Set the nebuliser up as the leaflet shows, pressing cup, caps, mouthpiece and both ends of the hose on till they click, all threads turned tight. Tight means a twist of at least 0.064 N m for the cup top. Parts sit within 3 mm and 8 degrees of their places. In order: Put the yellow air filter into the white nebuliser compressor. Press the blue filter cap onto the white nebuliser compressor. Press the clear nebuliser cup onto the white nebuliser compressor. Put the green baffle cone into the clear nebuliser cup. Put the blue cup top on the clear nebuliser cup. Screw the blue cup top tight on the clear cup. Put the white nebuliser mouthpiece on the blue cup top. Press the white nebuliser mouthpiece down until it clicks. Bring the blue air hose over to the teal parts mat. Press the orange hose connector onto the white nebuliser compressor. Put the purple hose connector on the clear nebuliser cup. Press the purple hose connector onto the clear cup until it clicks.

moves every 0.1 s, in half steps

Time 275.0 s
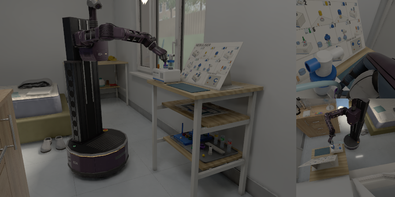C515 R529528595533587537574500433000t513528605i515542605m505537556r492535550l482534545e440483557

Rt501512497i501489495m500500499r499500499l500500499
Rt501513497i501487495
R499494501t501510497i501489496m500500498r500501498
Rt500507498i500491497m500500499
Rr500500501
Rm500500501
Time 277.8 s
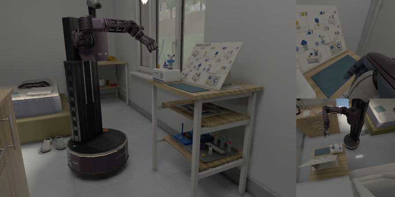C515 R509511572534586537574500433027t513512605i512566606m505537562r492534555l482533550e416475541

hold
hold
hold
hold
hold
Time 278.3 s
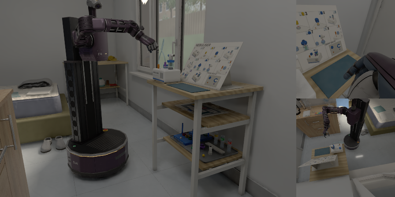C515 R509511573534586537574500433027t513512605i512566606m505537562r492534555l482533550e416475541

hold
hold
hold
hold
hold
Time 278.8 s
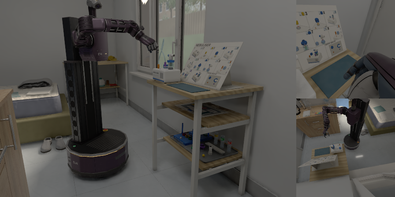C515 R509511573534586537574500433027t513512605i512566606m505537562r492534555l482533550e416475541

done
